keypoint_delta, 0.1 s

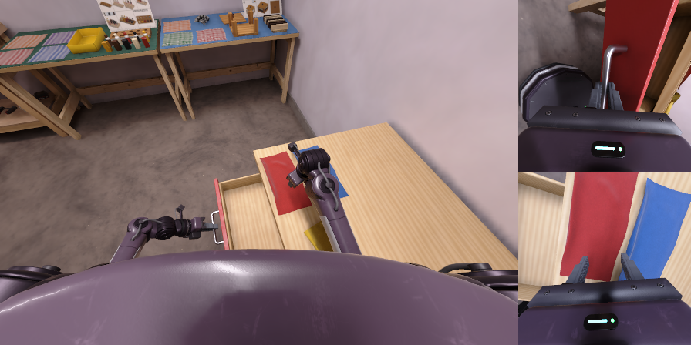R 153 596 336, 0 97 26, 82 -15 56, 60. L -202 790 199, 68 71 19, 68 -71 19, 12. Base. Head 0 58. Camera 1498, 0 85 53, 100 0 0

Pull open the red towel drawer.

R500500500 L495499498493509496508493501 B500500500
